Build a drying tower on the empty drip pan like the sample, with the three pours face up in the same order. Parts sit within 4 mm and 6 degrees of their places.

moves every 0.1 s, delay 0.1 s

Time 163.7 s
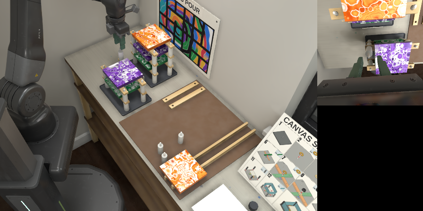C551 R458721512500600500561500421035e408602459

R511481472500496500500
R515500464500496500500
R517512458500496500500
R518517456500497499500
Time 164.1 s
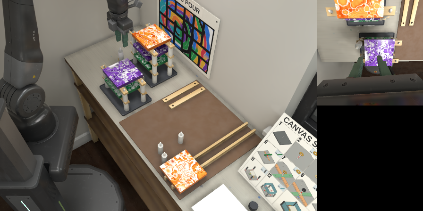C551 R464716499499600500566501425035e409600451

R519519455500497499500
R519520455499496500500
R518520455499496500500
R518520455500496499500
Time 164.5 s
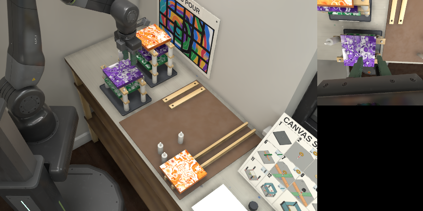C551 R472724479499600500570501429035e416601448

R518519455500496499500
R518519455499496500500
R518519455499497500500
R518520455500497499500
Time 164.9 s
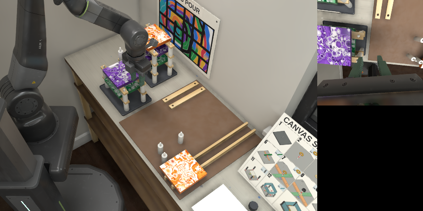C551 R481733459499600500574501433035e426603444

R518519455500496499500
R519519455499496500500
R519519455499496500500
R519520456499496499500
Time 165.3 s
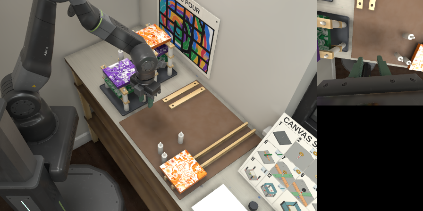C551 R490742439499600500578501437035e438608437

R518519456500497499500
R518519456500497499500
R516518460499497500500
R514517466499497500500
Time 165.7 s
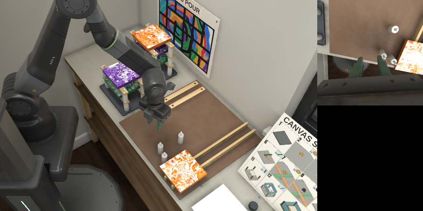C551 R498751420500600501581501441035e450615428

R509519479
R503523491500498499500
R500523499
R499520501
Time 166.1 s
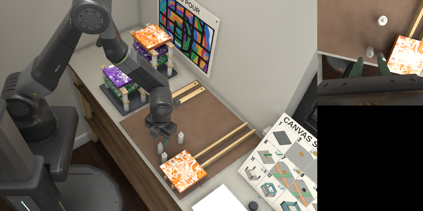C551 R501761412500600501583501444035e458622425

R499511501
R499503500
hold
hold
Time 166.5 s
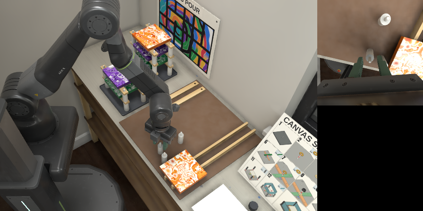C551 R501765412500600501583500444035e461624425

hold
hold
R500499502
R500499503
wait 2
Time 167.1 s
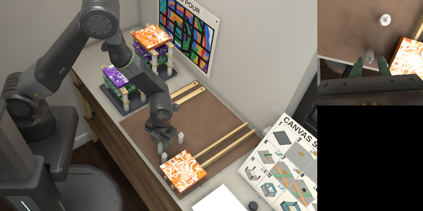C551 R502765412500600501583500444035e460624426

hold
R499510500
R499519501
R499518501
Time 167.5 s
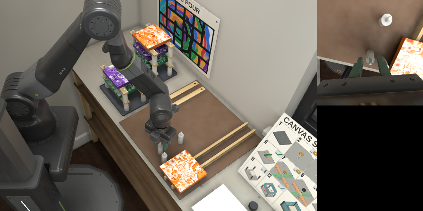C551 R502769412500600501583500444035e463627426

R498512501
R499506500
hold
hold
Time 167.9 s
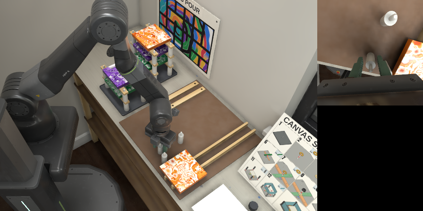C551 R501773412500600501583500444035e466629426

hold
R499499501500500500465
hold
hold
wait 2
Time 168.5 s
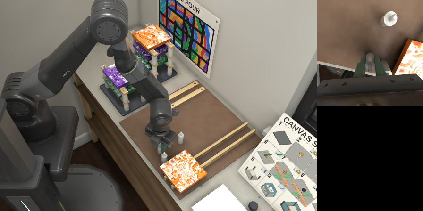C551 R501773413500600501583500444020e466629426

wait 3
R498485501
R497471503
R491466512499501500500
R484468522
